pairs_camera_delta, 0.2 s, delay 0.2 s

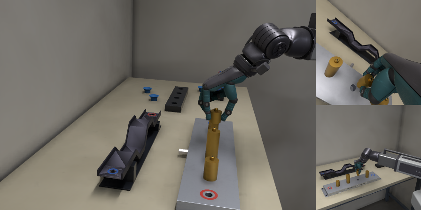R 150 26 844, -5 95 32, -97 -12 20, 22, tips 15 25 122, 24 63 123, 6 63 123, -8 29 64, -17 31 57. Base. Camera 1214, 4 -95 -32

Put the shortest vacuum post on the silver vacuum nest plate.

position x=-2 y=+33 z=+11 rotation rx=-0.3 ry=-0.1 rz=+0.0 grip=-14 thumb thumb_x=+2 thumb_y=+20 thumb_z=-7 index index_x=-2 index_y=-10 index_z=-2 middle middle_x=+0 middle_y=-9 middle_z=-4 ring ring_x=+0 ring_y=+0 ring_z=-1 little little_x=+0 little_y=+0 little_z=+1 | base forward=+0 left=+0 turn_left=+0.0
